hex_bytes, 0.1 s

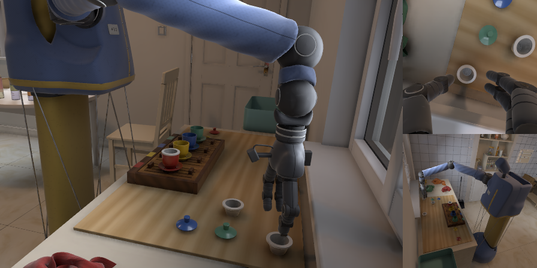R 189 375 621, -1 100 1, -1 -1 100, 68, tips 0 -46 177, 15 45 178, -15 44 178. Base. Camera 475, 1 30 95, 100 -4 0

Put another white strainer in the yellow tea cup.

7F57EE80880B8028008D8800800800800800800800800800800800800
